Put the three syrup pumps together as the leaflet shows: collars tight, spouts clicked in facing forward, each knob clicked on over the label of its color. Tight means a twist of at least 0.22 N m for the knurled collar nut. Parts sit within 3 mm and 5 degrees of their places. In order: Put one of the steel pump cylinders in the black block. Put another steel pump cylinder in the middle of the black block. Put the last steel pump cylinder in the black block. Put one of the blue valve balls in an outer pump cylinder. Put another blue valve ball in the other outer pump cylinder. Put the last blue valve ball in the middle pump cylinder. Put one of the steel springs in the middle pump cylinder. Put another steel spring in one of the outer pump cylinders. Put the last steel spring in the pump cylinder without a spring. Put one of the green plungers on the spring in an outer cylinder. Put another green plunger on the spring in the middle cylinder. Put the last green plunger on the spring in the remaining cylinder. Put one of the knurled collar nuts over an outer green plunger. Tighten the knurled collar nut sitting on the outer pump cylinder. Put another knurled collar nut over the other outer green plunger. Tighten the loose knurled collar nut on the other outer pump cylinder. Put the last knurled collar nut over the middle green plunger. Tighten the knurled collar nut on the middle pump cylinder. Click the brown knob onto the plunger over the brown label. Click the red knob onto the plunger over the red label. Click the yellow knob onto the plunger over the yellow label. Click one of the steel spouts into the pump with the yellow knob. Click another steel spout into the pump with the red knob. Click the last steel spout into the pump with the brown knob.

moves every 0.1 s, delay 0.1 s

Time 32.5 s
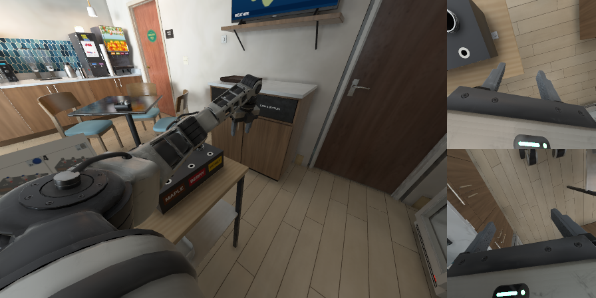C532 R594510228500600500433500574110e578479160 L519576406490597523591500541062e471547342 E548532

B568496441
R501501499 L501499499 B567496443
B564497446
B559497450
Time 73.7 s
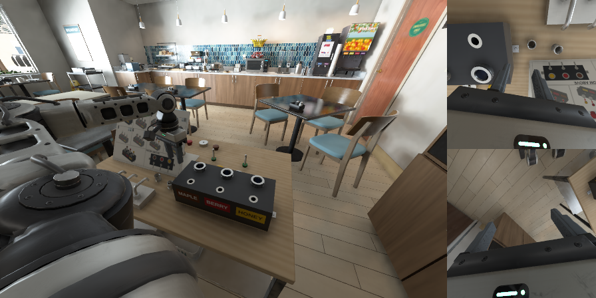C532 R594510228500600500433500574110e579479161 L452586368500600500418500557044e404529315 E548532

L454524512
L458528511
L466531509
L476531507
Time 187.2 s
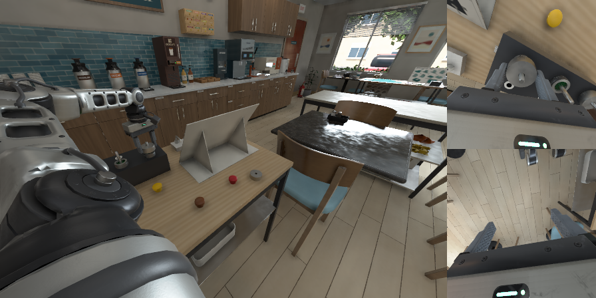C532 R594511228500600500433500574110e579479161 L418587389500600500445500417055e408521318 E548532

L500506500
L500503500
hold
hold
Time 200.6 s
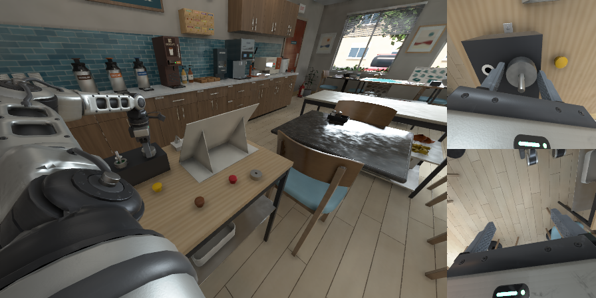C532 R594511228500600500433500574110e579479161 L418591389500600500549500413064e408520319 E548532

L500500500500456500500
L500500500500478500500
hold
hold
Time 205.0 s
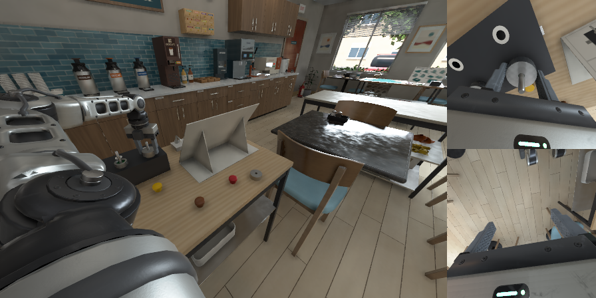C532 R594511228500600500433500574110e579479161 L418592389500600500600500499065e407526318 E548532

hold
L500500500500496500500
L500500500500478500500
L500500500500458500500
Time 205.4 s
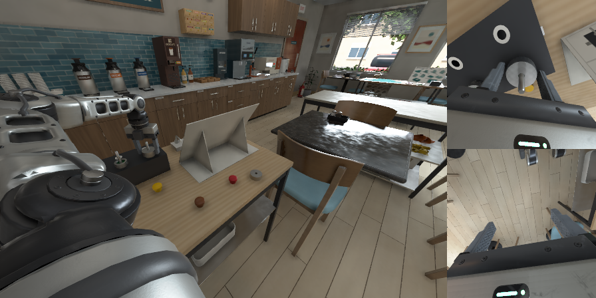C532 R594511228500600500433500574110e579479161 L418592389500600500600500505065e407526318 E548532

L500500500500448500500
L500500500500446500500
L500500500500445500500
L500500500500445500500
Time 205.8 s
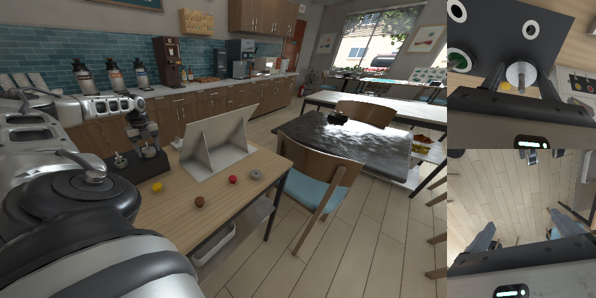C532 R594511228500600500433500574110e579479161 L418592389500600500569500572065e407525318 E548532

L500500500500446500500
L500500500500446500500
L500500500500446500500e500501501
L500500500500446500500
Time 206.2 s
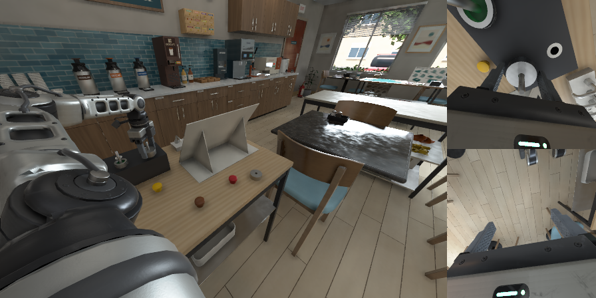C532 R594511228500600500433500574110e579479161 L418592389500600500496500600065e407524318 E548532

L501500500500446500500
L500500499500445500500
L500500499500445500500
L500500500500446500500
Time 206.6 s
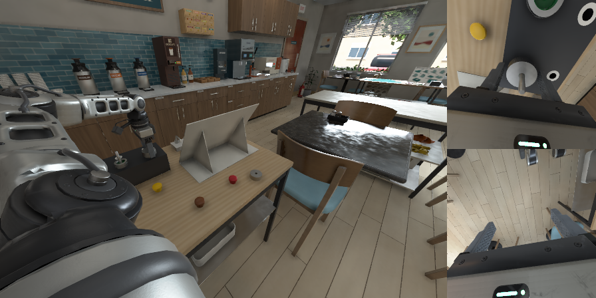C532 R594511228500600500433500574110e579479161 L418592389500600500432500573065e407524318 E548532

L500500501500446500500
L500500500500446500500
L500500500500446500500
L500500500500446500500
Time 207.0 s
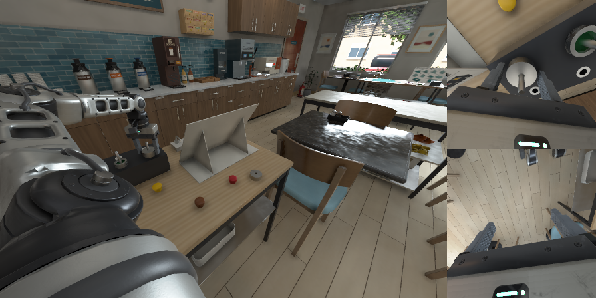C532 R594511228500600500433500574110e579479161 L418592389500600500400500502065e408523319 E548532

L500500500500445500500e500502501
L500500500500449500500
L501500500500468500500
hold
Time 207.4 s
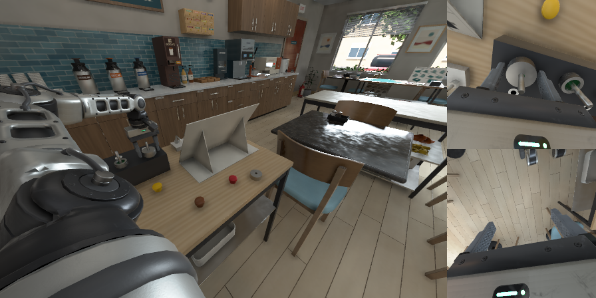C532 R594511228500600500433500574110e579479161 L418592389500600500433500426065e408523319 E548532

L500500500
L500500500500500500500
hold
L500500500
L500500500500500500480
hold
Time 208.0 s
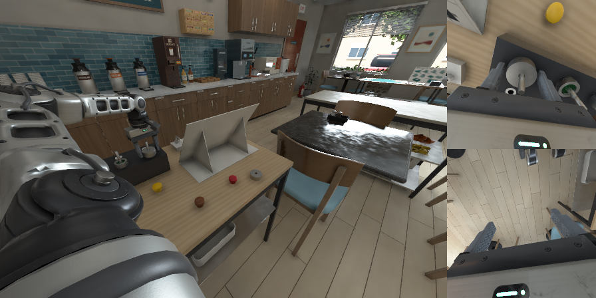C532 R594511228500600500433500574110e579479161 L418592389500600500436500423065e408523319 E548532

hold
hold
L500500500500504500500
L500500500500523500500
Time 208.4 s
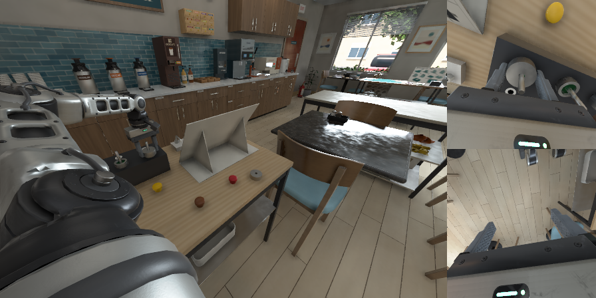C532 R594511228500600500433500574110e579479161 L418592389500600500436500423055e408523319 E548532

L500500500500544500500
L500500500500554500500
L500500500500556500500
L500500500500557499500
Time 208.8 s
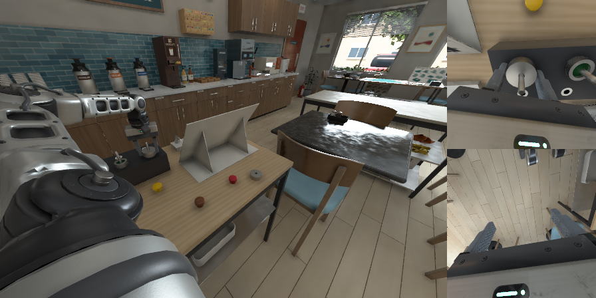C532 R594511228500600500433500574110e579479161 L418592389500600500410500457055e408523319 E548532

L500500500500556499500
L500500500499556499500
L501500500499556500500
L501500500500556499500
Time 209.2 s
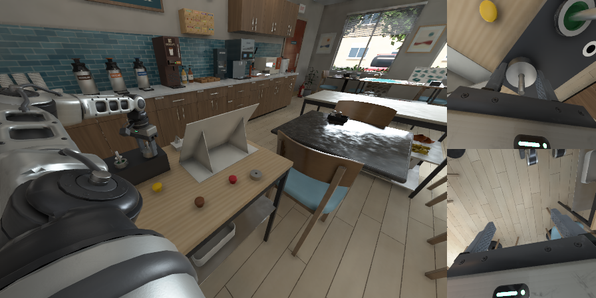C532 R594511228500600500433500574110e579479161 L418592389499600500412499547055e407524318 E548532

L501500500499556499500
L501500500499556499500
L501500500499557500500
L501500500499557500500
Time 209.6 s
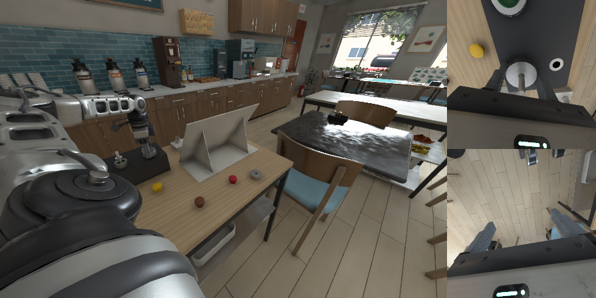C532 R594511228500600500433500574110e579479161 L418592389499600501475499597055e407524318 E548532

L501500500499556500500
L501500500499556500500
L501500499499552500500
L501500499499533500500
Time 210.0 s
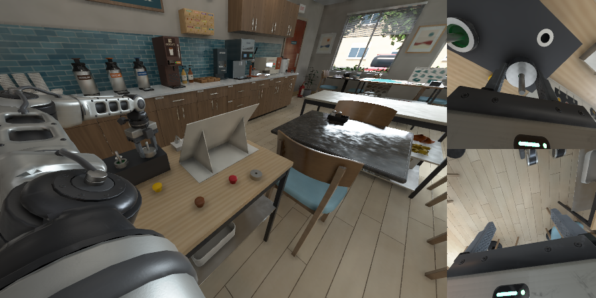C532 R594511228500600500433500574110e579479161 L418592389500600501546499589055e407525318 E548532

L501500499499513500500
hold
L500500500
L500500500500502500510
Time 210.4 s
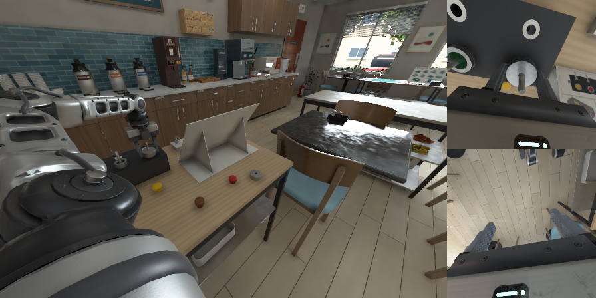C532 R594511228500600500433500574110e579479161 L418592389500600500576500565055e407525318 E548532

hold
L500500500500502500500
hold
L500498500
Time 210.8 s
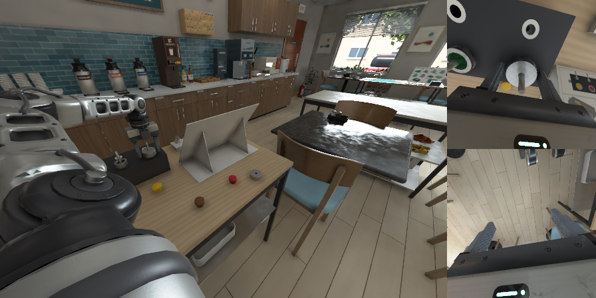C532 R594511228500600500433500574110e579479161 L418592389500600500577500564065e407525318 E548532

L500491500
L500484499
L503480494500498500500
L509481488500495500509e493496490
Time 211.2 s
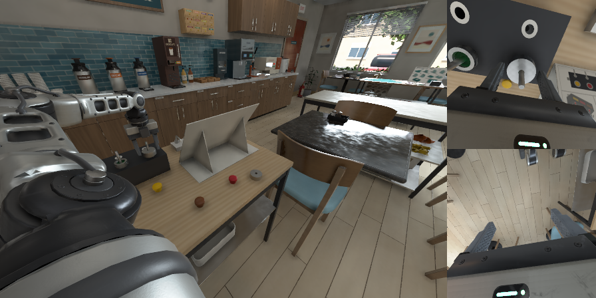C532 R594511228500600500433500574110e579479161 L418590389500600500577500563065e407524318 E548532

L518485476500491500500
L527490465500487500500
L535495457499483500500
L542499453499480500500
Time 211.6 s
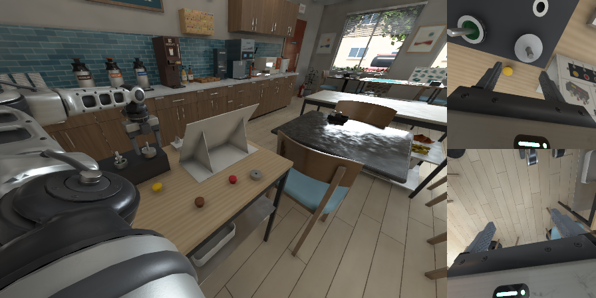C532 R594511228500600500433500574110e579479161 L424583381500600501571500570074e402521310 E548532

L547504454500477500500
L550507457500476499500
L554509462499475499500
L557511467499473499500
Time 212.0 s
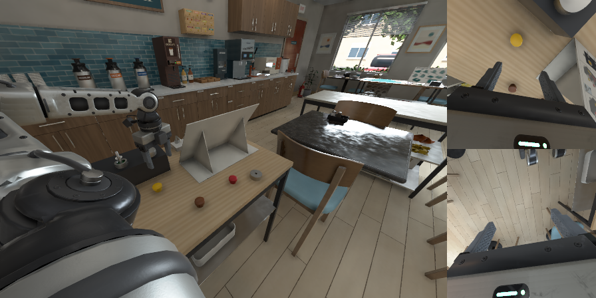C532 R594511228500600500433500574110e579479161 L445583360499600501542499591074e400516304 E548532

L560513474499472499500
L562515481500472500500
L563516490500471500500
L564517499500471499500
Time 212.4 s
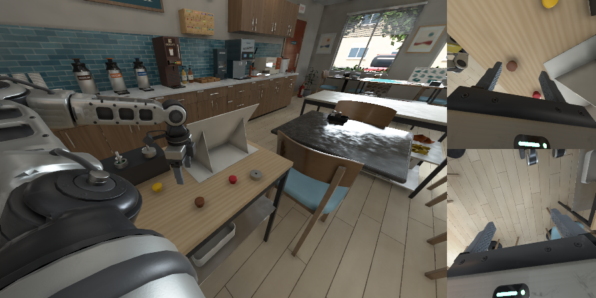C532 R594511228500600500433500574110e579479161 L467588349500600500509500600074e407522317 E548532

L563517508500472499500
L562518515500473500500
L560518523500474500500e557541529
L558518528500475499500
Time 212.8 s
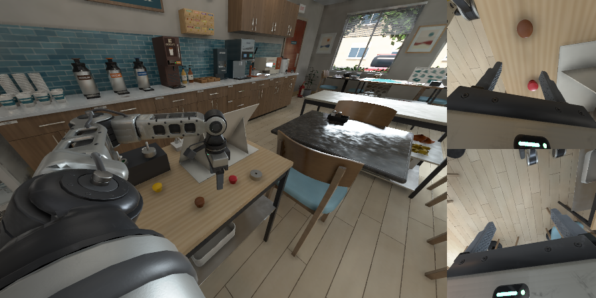C532 R594511228500600500433500574110e579479161 L497596351499600500463500593074e427543336 E548532

L555517534501476499500
L551517537501478500500
L546516538501480500500
L541515537501483499500
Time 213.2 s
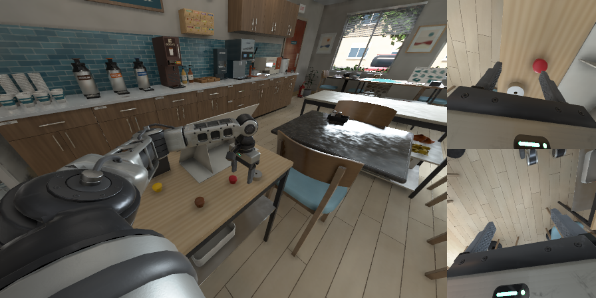C532 R594511228500600500433500574110e579479161 L521603365499600499433500574074e452555343 E548532

L533514532501486499500
L525512526501490500500
L515510518501494500500
L507508511501497499500
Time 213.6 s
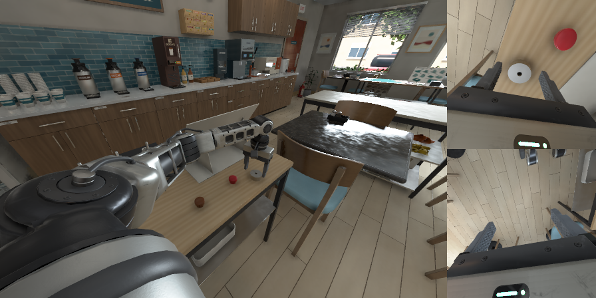C532 R594511228500600500433500574110e579479161 L536609378499600499418500558074e473557343 E548532

L501506506
hold
L500500501501500500500
hold
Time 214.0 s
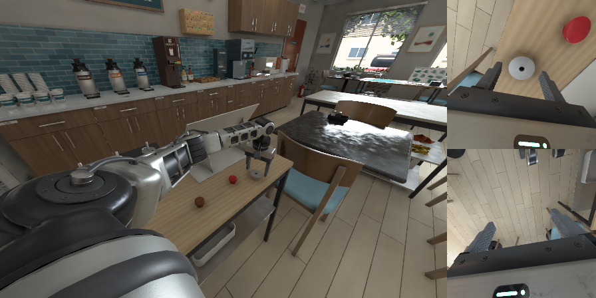C532 R594511228500600500433500574110e579479161 L538612380500600499417500556074e476558343 E548532

L500501500
L500506501
L500512502
L500514501
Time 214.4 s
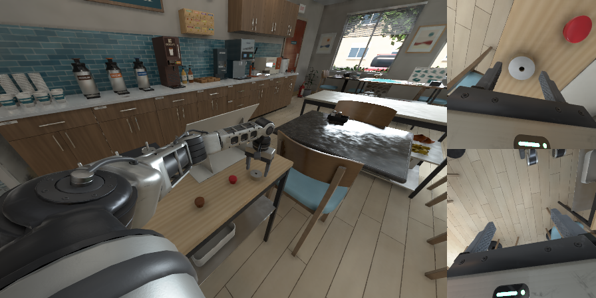C532 R594511228500600500433500574110e579479161 L538613381500600500417500555074e476558343 E548532

L500513501
L500509500
L500505500
L500502500
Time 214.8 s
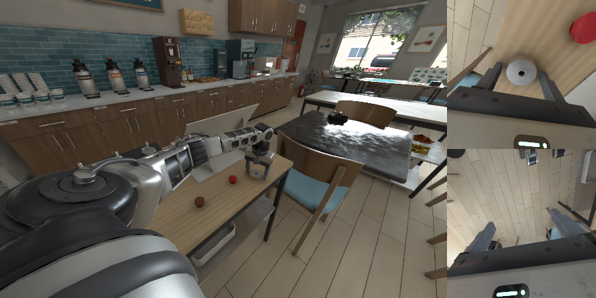C532 R594511228500600500433500574110e579479161 L538618381500600500417500556074e477560342 E548532

hold
hold
L500500500500500500470
hold
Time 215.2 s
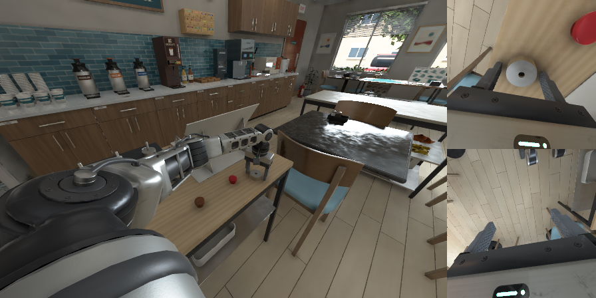C532 R594511228500600500433500574110e579479161 L538618381500600500417500556074e477560342 E548532

hold
hold
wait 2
L497492498500499500500
L492484495500497500500
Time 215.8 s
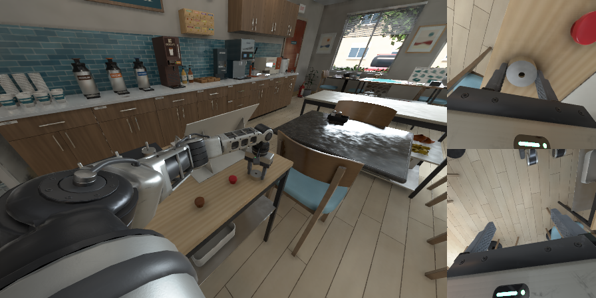C532 R594511228500600500433500574110e579479161 L538618381500600500417500556055e477560342 E548532

L483477491500494500500e473491506
L473474485500491500500
L461471480499487500500
L452471477499485500500
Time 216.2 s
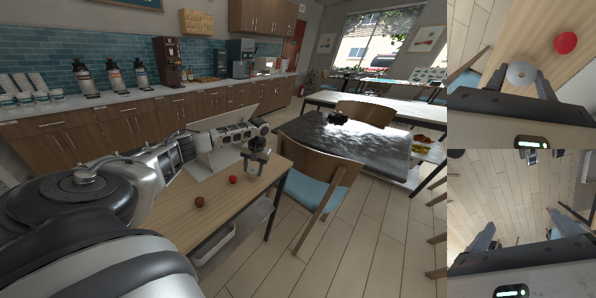C532 R594511228500600500433500574110e579479161 L531610377500600501412499548055e466557344 E548532

L447472477499483500500
L445474477499482500500
L443475479499481500500
L442476481499480500500
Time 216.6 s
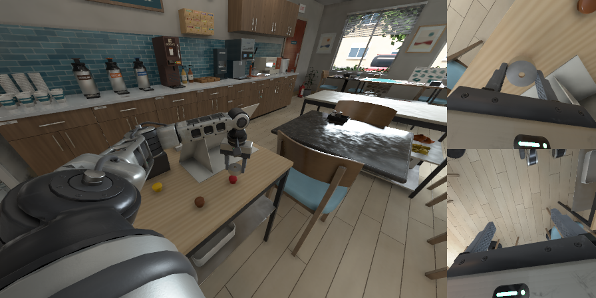C532 R594511228500600500433500574110e579479161 L512599369500600501404500529055e442551341 E548532

L440478484499480501500
L440479486500480501500
L439479489500480500500
L438479492499480500500e460453455
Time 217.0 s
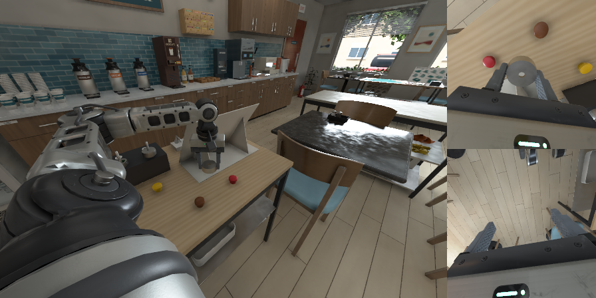C532 R594511228500600500433500574110e579479161 L484589360500600501400500497055e418534330 E548532

L438480496499480500500e467462453
L438482498500480500500
L437483501500480500500
L437484504500480500500
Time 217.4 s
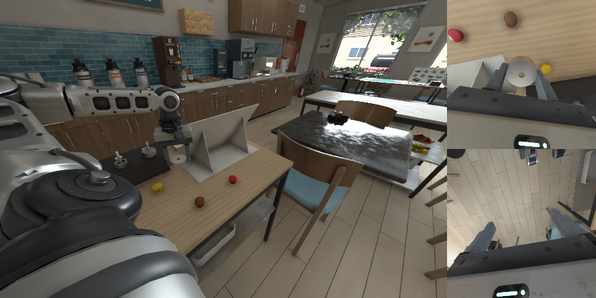C532 R594511228500600500433500574110e579479161 L457580358500600500405500468055e403517310 E548532

L437485508500480500500
L438486510500480501500
L438487513500481501500
L440489515500481501500
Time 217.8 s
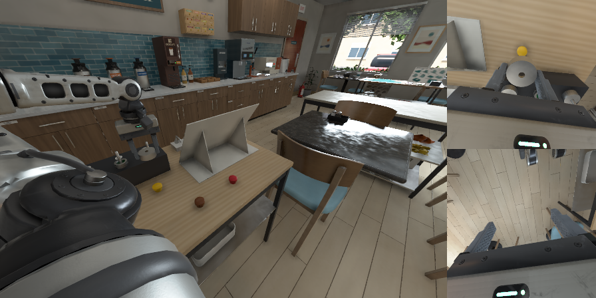C532 R594511228500600500433500574110e579479161 L430574361500600500419500441055e399510296 E548532

L445493515500483501500
L451496515500485501500
L461499514500488501500
L471503511500491501500
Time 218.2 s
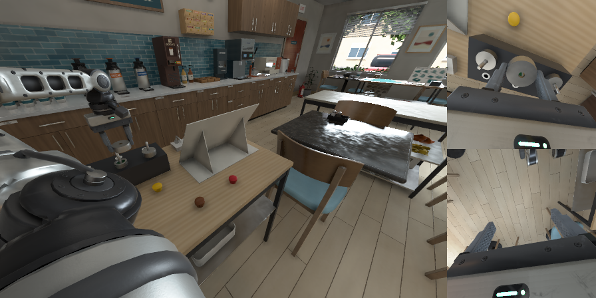C532 R594511228500600500433500574110e579479161 L406570367500600500437500423055e399510295 E548532

L483507507500495501500
L493508504500497500500
L499505502
hold
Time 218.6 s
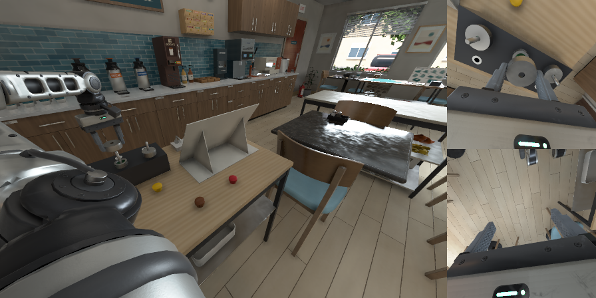C532 R594511228500600500433500574110e579479161 L398573370500600500444500417055e399511298 E548532

L500500500
L500500500
L500501500
L500504501
L499507501
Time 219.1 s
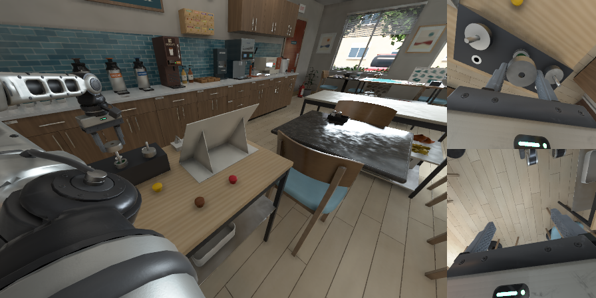C532 R594511228500600500433500574110e579479161 L398574370500600500445500417055e399512298 E548532

L499509501
L500509501
L500512500
L500516500
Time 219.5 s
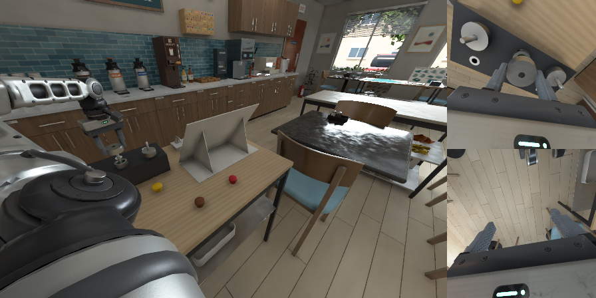C532 R594511228500600500433500574110e579479161 L397577371500600500445500417055e399513299 E548532

L500520500
L500522500
L500520500
L500515500
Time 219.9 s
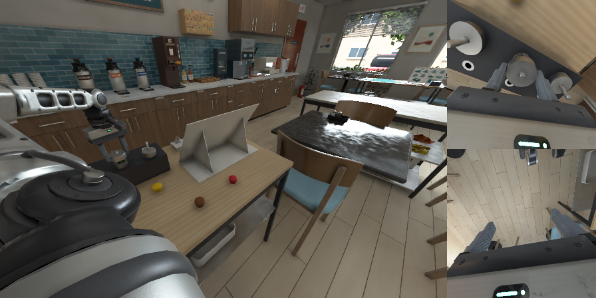C532 R594511228500600500433500574110e579479161 L397585371500600500445500417055e399515300 E548532

L500510500
L500506500
hold
L500502500
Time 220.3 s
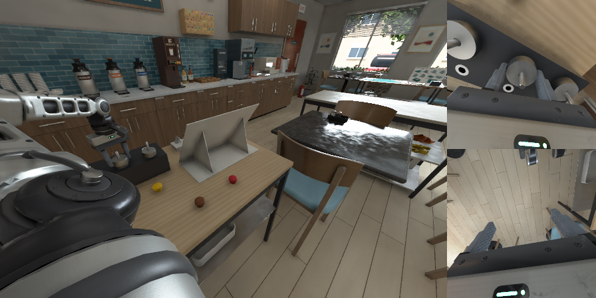C532 R594511228500600500433500574110e579479161 L397590371500600500445500417055e399516301 E548532

hold
hold
L500502500500522500500
L500502500500544500500
L500502500500554500500
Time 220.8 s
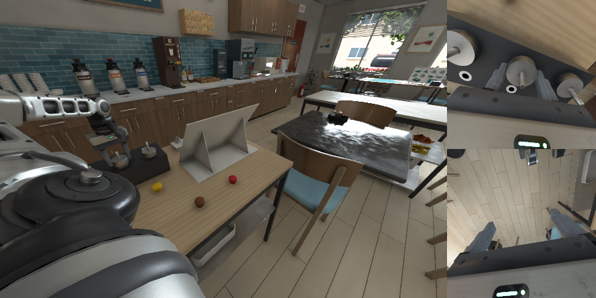C532 R594511228500600500433500574110e579479161 L397590371500600500428500430055e398517301 E548532

L500502500500555500500
L500502500500554500500
L499502499500554500500
L499502499500555500500
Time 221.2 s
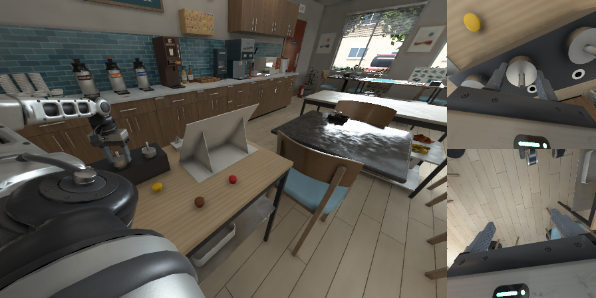C532 R594511228500600500433500574110e579479161 L397590371500600500400500502055e398519301 E548532

L499502499500555500500
L499502499499554500500
L498502499499554500500
L498502500499554500500e498509499
